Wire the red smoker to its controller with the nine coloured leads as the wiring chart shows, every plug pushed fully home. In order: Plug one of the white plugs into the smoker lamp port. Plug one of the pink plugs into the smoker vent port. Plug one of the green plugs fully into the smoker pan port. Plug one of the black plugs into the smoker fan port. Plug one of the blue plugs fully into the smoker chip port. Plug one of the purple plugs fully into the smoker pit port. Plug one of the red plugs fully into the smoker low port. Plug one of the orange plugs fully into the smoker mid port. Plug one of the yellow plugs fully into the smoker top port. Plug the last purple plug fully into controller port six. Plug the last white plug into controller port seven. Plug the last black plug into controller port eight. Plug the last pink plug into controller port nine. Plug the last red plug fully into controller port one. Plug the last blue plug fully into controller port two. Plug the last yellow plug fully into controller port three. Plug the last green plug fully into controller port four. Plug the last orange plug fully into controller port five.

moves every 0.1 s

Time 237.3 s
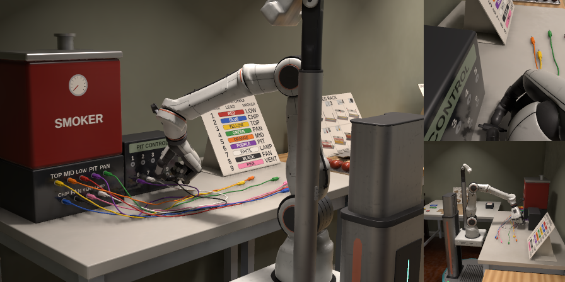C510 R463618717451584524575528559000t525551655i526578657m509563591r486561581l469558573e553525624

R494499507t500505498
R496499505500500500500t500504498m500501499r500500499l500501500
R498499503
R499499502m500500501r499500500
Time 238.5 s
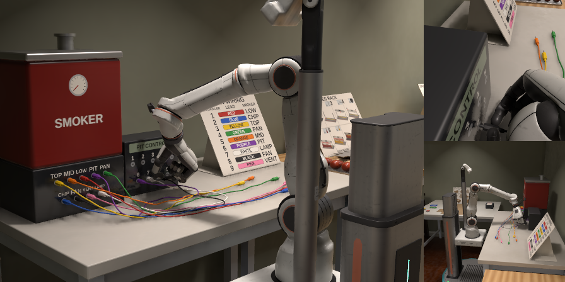C510 R460617720451584524575527560000t524552655i526578657m509564590r485560580l469559573e550526626

R498499503t504524487i505478486m499500500l501500500
R498499504m500500499r500501499
R498499504
Rm500500499l500500499
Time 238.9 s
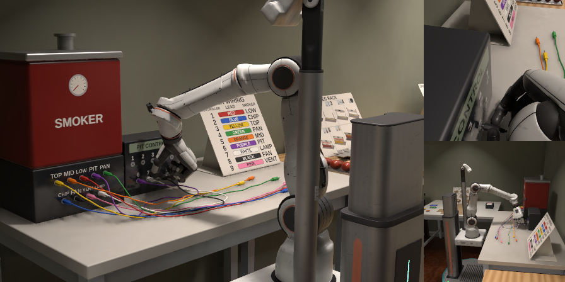C510 R460617720451584524576527560000t524552655i526578657m509564589r485561580l468559572e549526627

R499499503r500501499
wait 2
R498499504
hold
R497498505
R496498505
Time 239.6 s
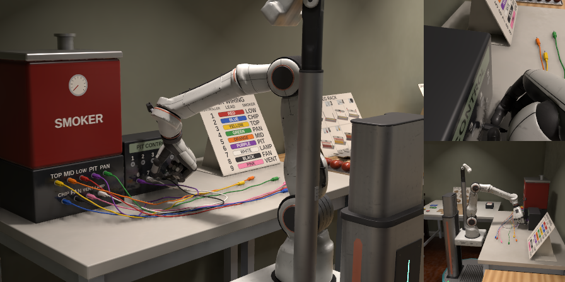C510 R459617720451584524576527559000t523552655i526578657m509564589r486561580l468559572e549526627

R496499505
R495500506
hold
R497499505
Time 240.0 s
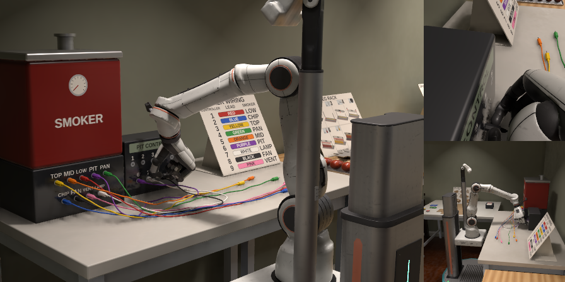C510 R458617721451584524576528559000t522552654i526578657m509564589r486561580l468559572e548526628

hold
hold
R499499503t504512495i503488493
R500499501t500499500i500499500
R501499501i500501500
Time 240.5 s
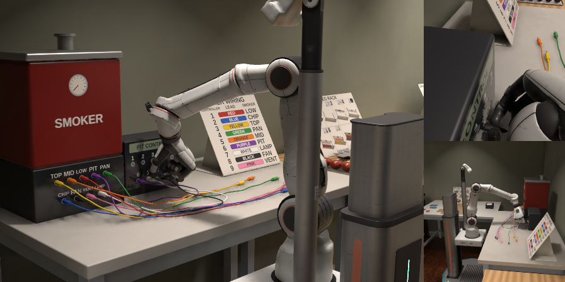C510 R459617721451584524576527559000t522552655i526578657m509564589r486561580l468559572e548526628

Rt500498500i499502500
R503497499t500498500i499503500
R506492497t500497500i499503500
R511484494t501495500i499506500m500499506r500497504l501498504
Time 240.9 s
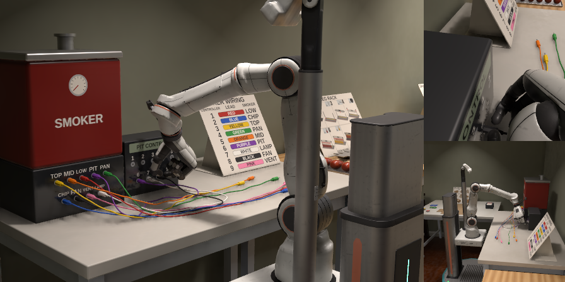C510 R460615721451584524576527560003t522549655i525582657m509564589r486561580l468559572e550526627

R517477491t502498500m500498510r500498504
R524473485500501500500i500503499m500498511r500497509l501497508
R530473481499503499500m500500507r500500506
R539482490499509497500m500500506r500499504
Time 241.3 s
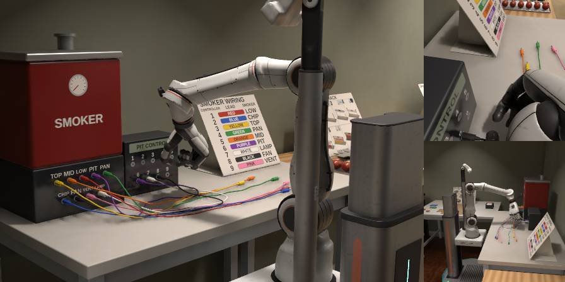C510 R471604714452584525578527557005t524547655i525586656m509562601r486558588l469555580e560525619

R545493504500515495500m500500503r500500503l501500502
R547502514499518493500m500500503r500500503l501500502
R547504518499520493500r500500503l501500503
R546506519500520493500r500500503
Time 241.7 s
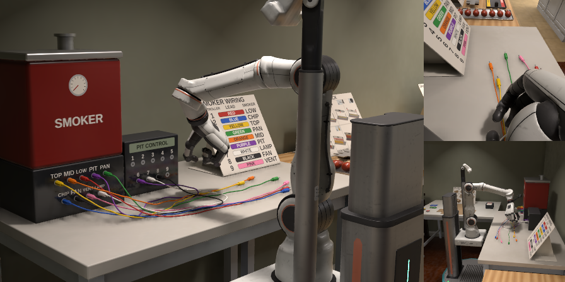C510 R493604720467588535592521533005t524547655i525586656m509561605r486558592l470555583e562525618

R546506520500521493500r500499502l500500502
R545506520500521493500
R547506520500521492500r500499501
R547506520500520492500
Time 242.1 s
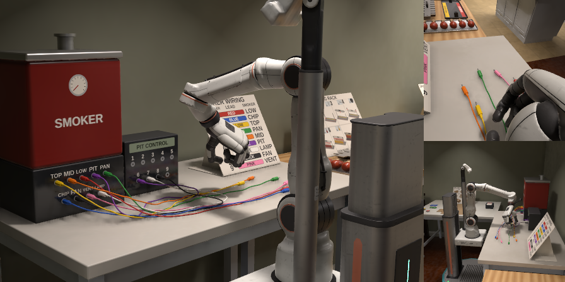C510 R514607729487590541599512504005t524547655i525586656m509561605r486557594l469555585e558525622

R545506521500520493500l501500500
R546507521500521493500
R547507521500521492500
R547506521501520492500
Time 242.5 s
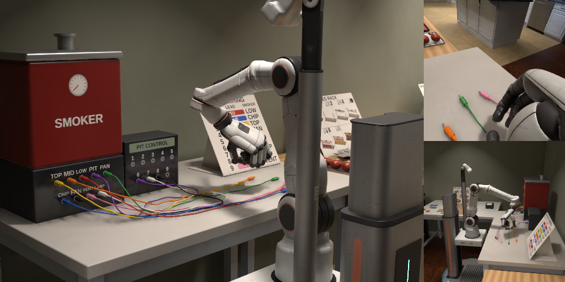C510 R535610738508591541597503475005t524547655i525586656m509561605r486557594l470555585e552526631

R546507521501520492500
R544512517500518493500
R541518512500515494500
R533522505501510496500
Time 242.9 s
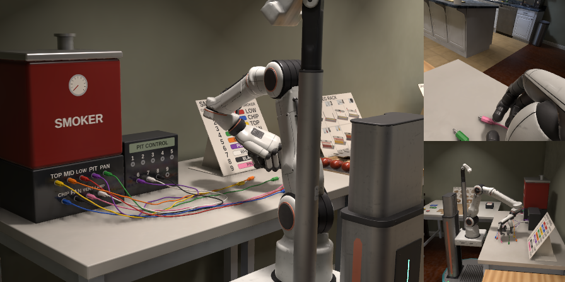C510 R554616744525590537588495452005t524547655i525586656m509561605r486557594l470555585e548529643

R523523499501505498500
R513517496
R507510496
R503504497
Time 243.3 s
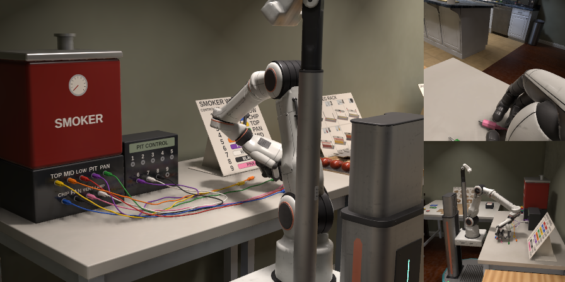C510 R559622743527589537586494450005t524547655i525586656m509561605r486557594l470555585e549530645

hold
hold
R501500500
hold
hold
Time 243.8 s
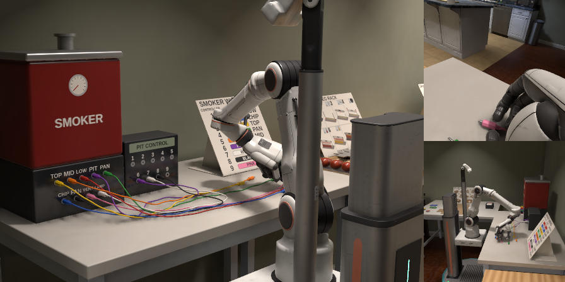C510 R559623743527589537586494450005t524547655i525586656m509561605r486557594l470555585e549530645

R501500499500499500500
R502500499500498500500
R504501499500497500500
R505502499500495500500
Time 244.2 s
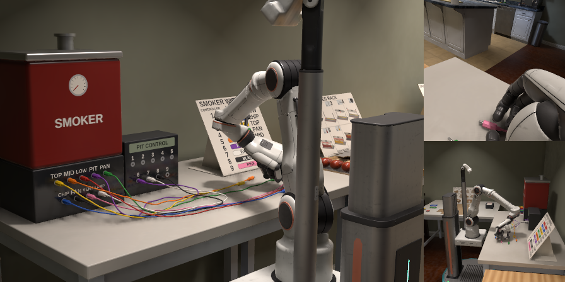C510 R560623743526589538588494453005t524547655i525586656m509561605r486557594l470555585e549529644

R507503499500494500500
R508504498500494500500
R508506498500494500500
R506506499500496500500
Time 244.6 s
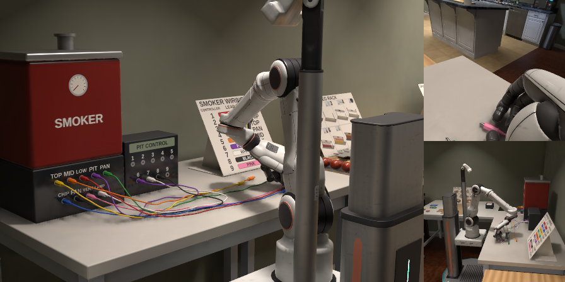C510 R563626742522589540592494461005t524547655i525586656m509561605r486557594l470555585e551528641

R505506499500498500500
R503506499
R502504499
R501502500
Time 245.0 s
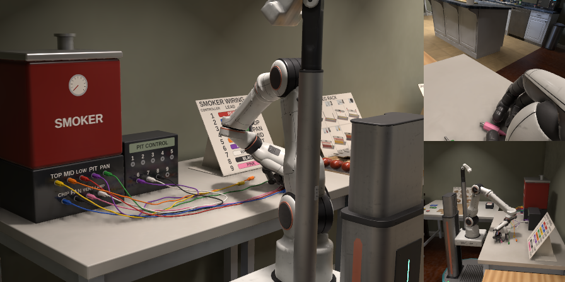C510 R564628742522589540592494462005t524547654i525586656m509561605r486557594l470555585e552528640

R502502500
Rt500500501
hold
hold
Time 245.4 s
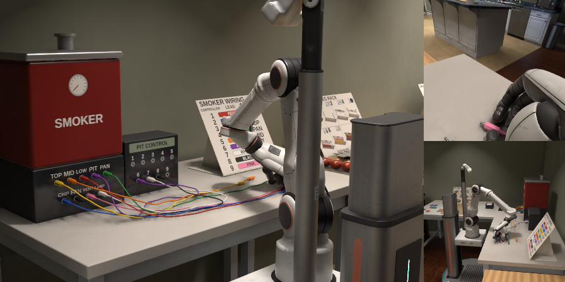C510 R565628742522589540592494462005t525548654i525586656m509561605r486557594l470555585e552528640

hold
Rt500504500i500495500
R501501500
Ri500495500
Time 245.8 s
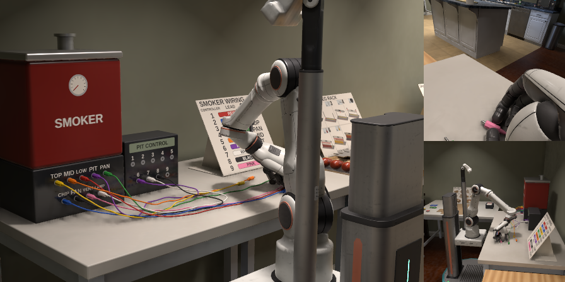C510 R565628742522589540592494462000t525551654i526582657m509561605r486557594l470555585e552528640

Rt499503501i500495500
R500500499t499498501i500498500
Rt500500499i501498498r500500499l500500499
Rt500504497i501495496m500500496r500500496l500500497
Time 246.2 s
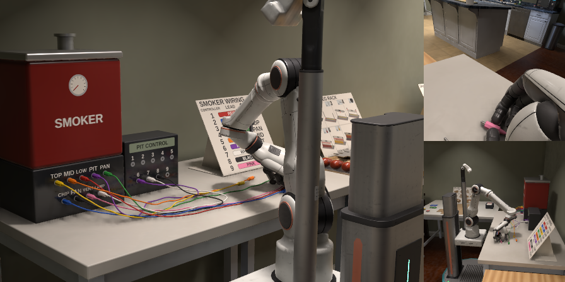C510 R565628742522589540592494462000t525550654i526580656m509561605r486557593l470555584e552528640

R500501500t500507497i501493496l501501496
Rt500505498i500496498m500500495r500500496l501501496
Rt500503500i500498500m500500495r500500496l501501496
Rt500504499i500497499r500500496
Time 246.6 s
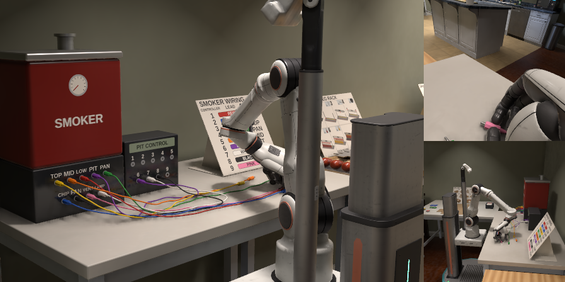C510 R565628742522589540592494462000t525552653i526579656m509562598r486557588l470556579e552528641

R501501499i501496499m500500496r500501496l501501497
Rt501505498i501495498m500500496r500501496l500501497
Rt501506498i501494497m500500496r500501496l500501497
Rm500500496r500501496l500501497
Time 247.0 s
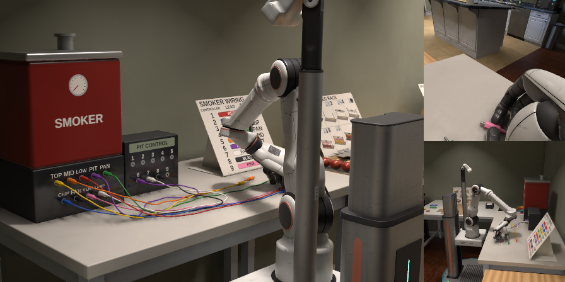C510 R565628742522589540592494462000t525552653i526579656m509562593r486558583l470558575e552528640

Rt501508497i501493497m500501496l500501497
Rr499502498
Rm500502498r499502498l500501499
hold
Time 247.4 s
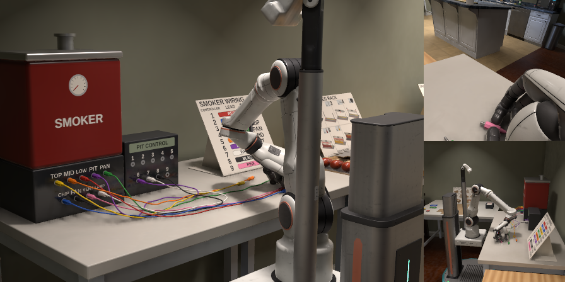C510 R565628742522589540592494462000t525552654i526579656m509563589r486560580l469559573e552528640

R500498500r500502499
R500495500
R499488499t501506498i501495498
R496480498501499500500t501504499i501497499r499501499
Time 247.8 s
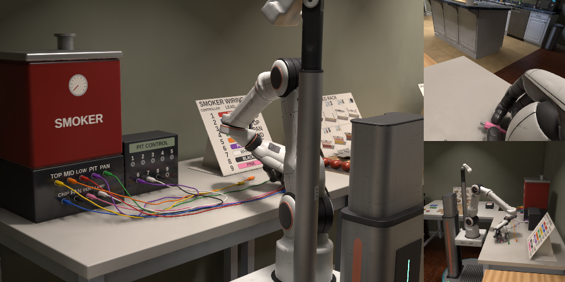C510 R564624742522589540593494463000t525552654i526579656m509564589r486561580l469559572e552528639

R488475496501497501500t500503499i500498499r499500500
R478474493501493502500m500500501
R467479489501489503500i500497498r500500501l501499501
R458489485500485505500t501503499
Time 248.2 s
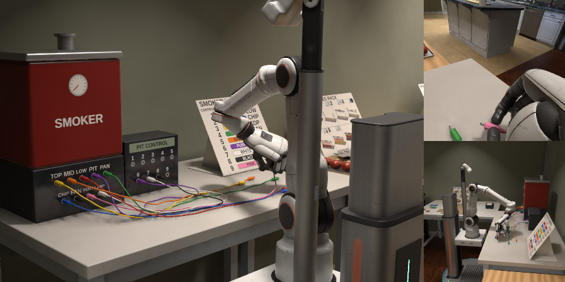C510 R552615739513589543597498475000t524552654i526580657m509564590r485561580l469559573e554526631

R454496484500482506500t501504498i501496498
R452498484500481507500i501495498r500500499l500501499
R452498484500481508500t501505498m500500499
R452498483500481508500t501506497i501494497
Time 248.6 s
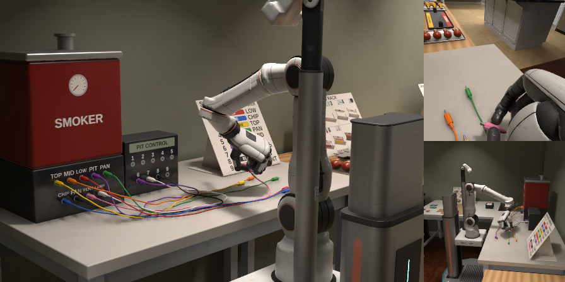C510 R530614732493589545600507503000t525552654i526579657m509564589r486561580l469560572e559525621

R453498483499481507500t501507497i501493497
R452498484499481507500r500501499
R451499485500481508500t502508497
R451499485500480508500t502509496i502492496
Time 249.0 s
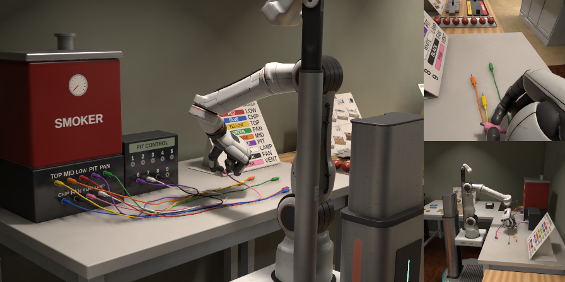C510 R507614725473587540594516530000t525552654i526579657m510564589r486561579l469560572e564525616

R452498485499480508500
R452498485499480508500
R454499487500482508500
R456501489500483507500
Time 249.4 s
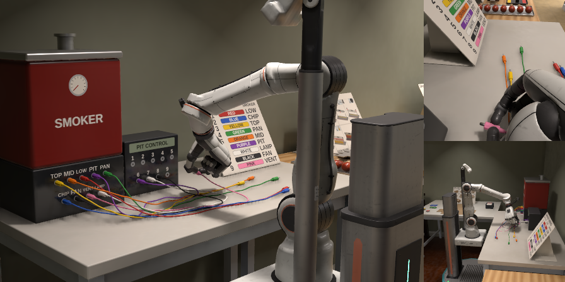C510 R486613719455584530581524554000t525552654i527579657m510564589r486561579l469560572e566525615

R463506495500487506500
R474510504500492504500
R483512508
R491509507499498502500
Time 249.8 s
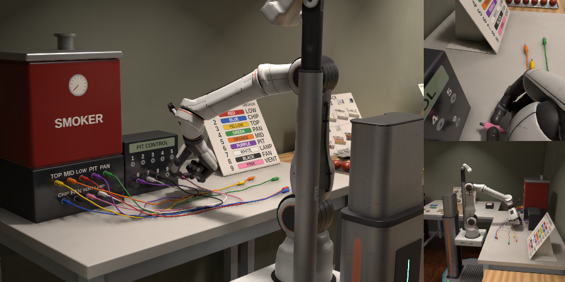C510 R475617720449582525574527562000t525552654i527579657m510564589r486561579l469560572e562525618

R496505504
R500501502
R501500501t502508497i501493497
Rt502505498i500496498
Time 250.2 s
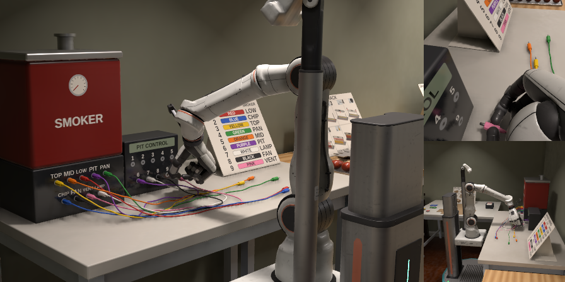C510 R474618720448582524573528562000t525552654i527579657m510564589r486561579l469560572e560525619

Rt501504498m500500501
Rr500499501l501499501
R500499501500500499500m500500502
R499499502498499498500i500497499r500499501
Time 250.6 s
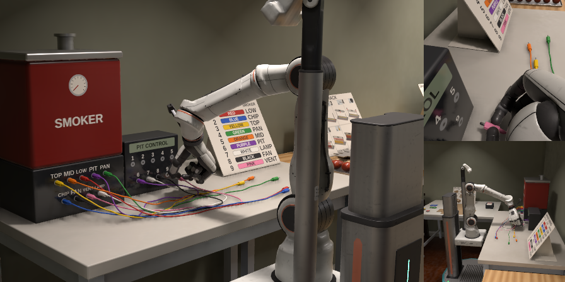C510 R474618721449582524573528562000t525552654i526579657m509564590r486560580l469559573e560525620

R497499503496498497500
R496499505495497496500
R495498506494496494500
R495498507494496494500
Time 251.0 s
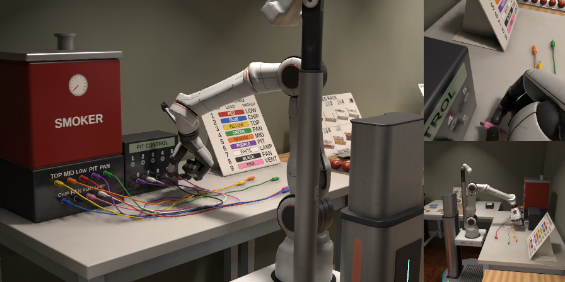C510 R472618722454588514572527563000t525552654i526579657m510564591r486560581l469559573e556525623

R495498507494496494500
R494498507495496495500i501496498l501500501
R493499507496497497500
R494500507
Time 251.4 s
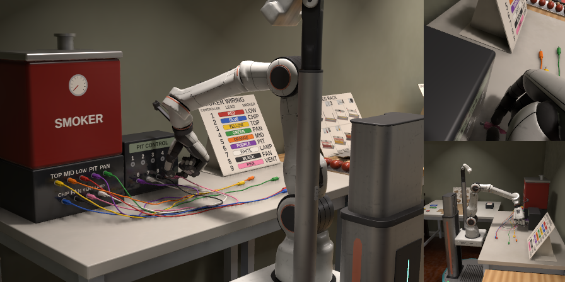C510 R469617725459591506571528565000t525552654i526579657m510564591r486560581l469559574e550526629

R496499505t501505498
R498499503t501504498
R499499502
R499499501
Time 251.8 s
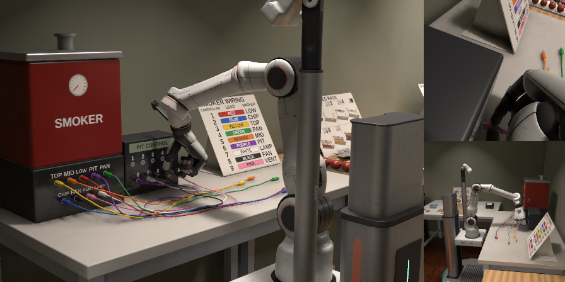C510 R468617727459591506571528565000t525552654i526579657m510564591r486560581l469559574e548527631

Rt501505498
Rt501506498i500495498m500500499r499501499l500500499
Ri501494497
Rt502507497l500501499
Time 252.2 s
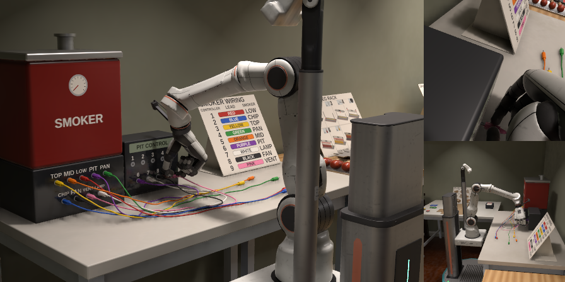C510 R468617727459591506571528565000t525552655i526579657m510564590r485561580l469559573e548527631

R499499501t502513494i502488494m500500501r500500501l501500501
R498499502t504520489i504481489
R498499503t505523487i505478486r501500500l501500500
R497499504t505524487m500500499r500500499
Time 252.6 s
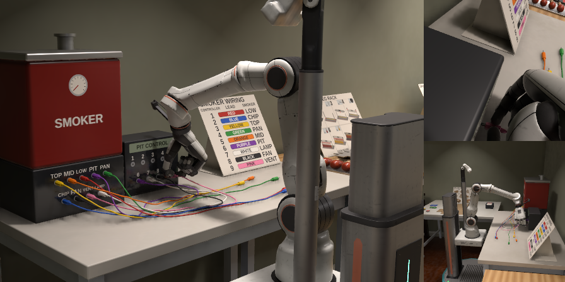C510 R468617727459591506571528565000t524553654i526579657m510564591r486561581l469559573e547527631

R496499504
Ri505477486m500500498r499501499l500500499
hold
hold
R498500501t506520489i504480488r500500499
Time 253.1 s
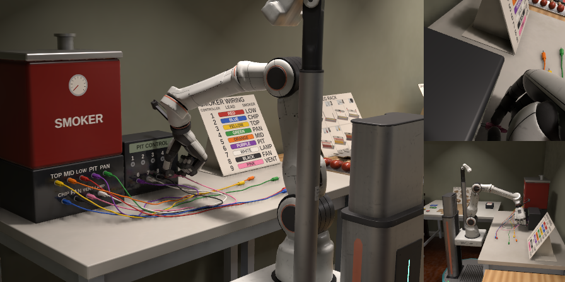C510 R468617727459591506571528565000t523553654i526579657m510564589r485561580l469559572e547527631

R500500499t505516492i503483491
R503500496t505514493i503486492
R507500492t504513493i502487493
R511499489t503511495i502490495
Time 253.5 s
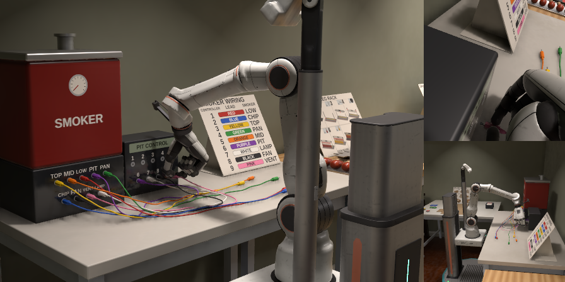C510 R470617725459591506571528565000t525553655i526579657m510564589r486561579l469559572e549526630

R511499489t502506497i501494497l500501500
R508499492t502505498i501495498
R505500495t501505497l501500500
Ri501496498
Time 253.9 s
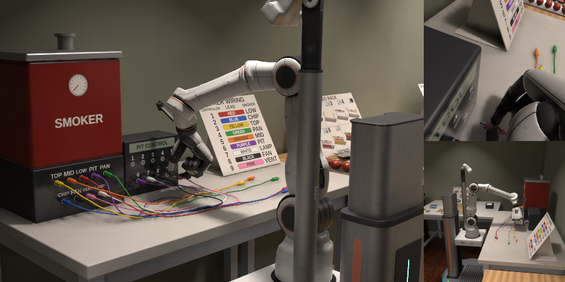C510 R473617722459591506571528565000t526552655i526579658m510564589r486561579l468560572e553526626

R501499499499500499500m500500501l501499501
R501499500r500500501
hold
hold
hold
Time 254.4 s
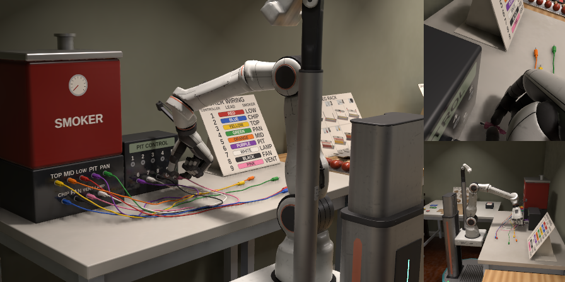C510 R473617722460591505571528565000t526552655i526579657m510564590r486561580l469559573e552526627

R499499501
R497498503m500500501l501500501
R494498505
R492498507501500501500
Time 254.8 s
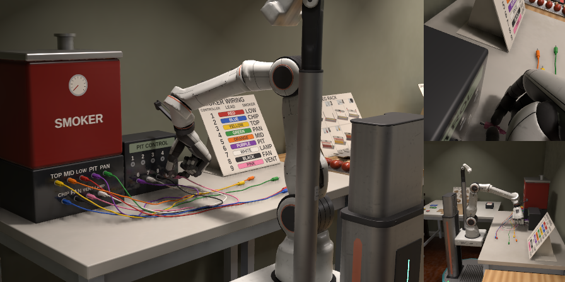C510 R471617723460591505571528565000t526552655i526579657m510564591r486561581l469559573e551526628

R492499507
R494499506
R496499504
R498499503
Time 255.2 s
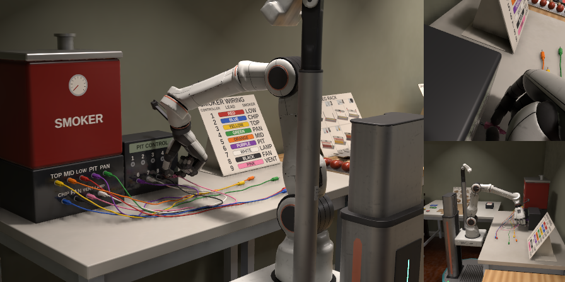C510 R468617726459591506571528565000t526552655i526579657m510564591r486561581l469559573e548526630

R499498502
R499499501
hold
hold
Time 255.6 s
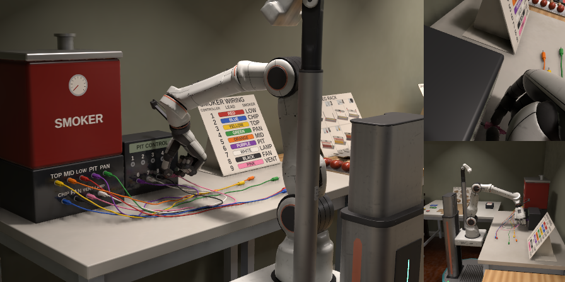C510 R467617726459591506571528565000t526552655i526579657m510564591r486561581l469559573e548527631

hold
R500499502t501507497i501493497m500499502r500499501l501500501
R499499503t502511495i502490495m500499501
R498500503t502513494i502488494m500500499r500500499l501500500
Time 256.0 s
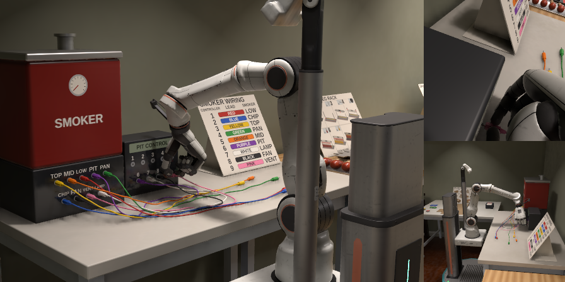C510 R467616727459591506571528565000t525552655i526579657m510563592r486560582l469559574e548527631

R498500502t503515492i503486492l500500499
R498500502t503518491i503484491
Rt504520489i503482489m500501499l500501499
Rt504522488i503479487r499501499
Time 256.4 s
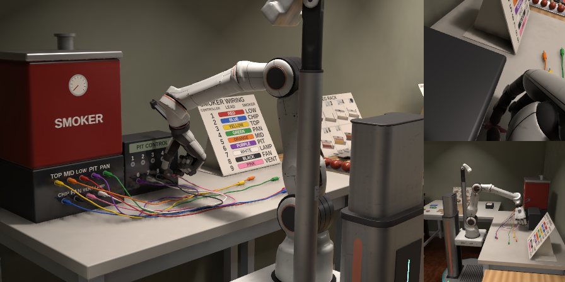C510 R467617727459591506571528565000t525553655i528579657m510564590r486561580l469559573e547527631

Rt505524486i503477485
hold
Ri505478486r500500499
hold
R499500502
R497499503
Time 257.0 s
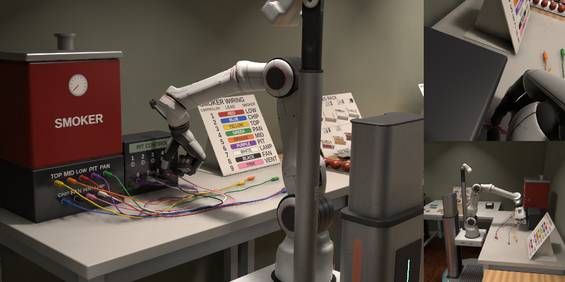C510 R467617727459591506571528565000t524553655i526579657m510564590r485561580l469560572e547527631

R496499504
R496499504
R495499505
R495499505
